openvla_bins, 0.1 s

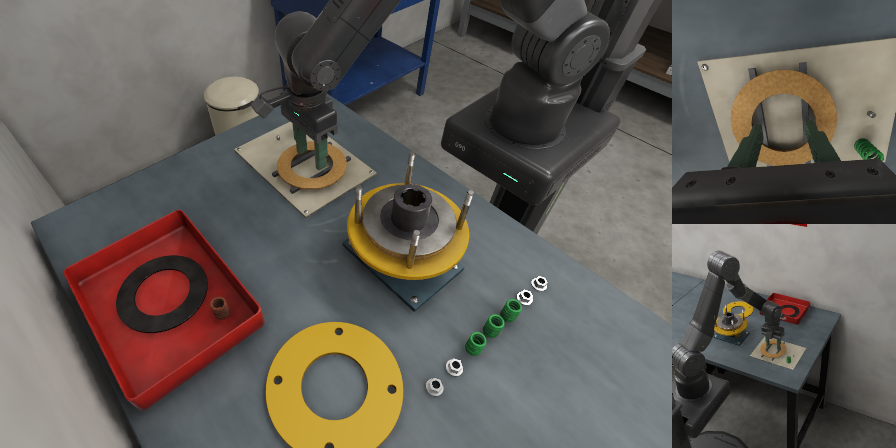R -49 -136 819, 1 64 77, -63 -59 50, 52. Base. Camera 581, -1 -64 -77

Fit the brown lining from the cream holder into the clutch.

128 130 130 128 128 128 120 128 128 128
